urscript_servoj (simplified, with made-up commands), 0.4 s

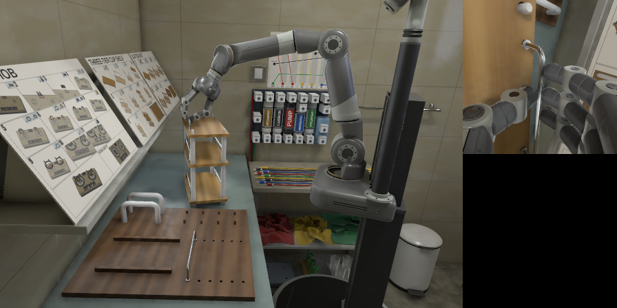R joints -2 10 4 94 4 58 -55, 675 128 365, 44 31 -85, 69 50 53, 2, tips 0 -14 176, 30 12 178, 0 11 178, -30 11 179. Torso joints 693. Camera 68 1226 647, 34 -88 -33, -93 -37 3
servoj([-0.0282, 0.1708, 0.0675, 1.6395, 0.0727, 1.0056, -0.9623])
rq_move(251)
set_thumb([0.000, -0.014, 0.176])
set_index([0.030, 0.012, 0.178])
set_middle([0.000, 0.011, 0.178])
set_ring([-0.030, 0.011, 0.179])
set_torso([0.693])

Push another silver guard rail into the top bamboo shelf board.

servoj([-0.0286, 0.1714, 0.0675, 1.6389, 0.0718, 1.0064, -0.9622])
rq_move(227)
set_thumb([0.000, -0.023, 0.176])
set_index([0.030, 0.020, 0.178])
set_middle([0.000, 0.020, 0.178])
set_ring([-0.030, 0.019, 0.179])
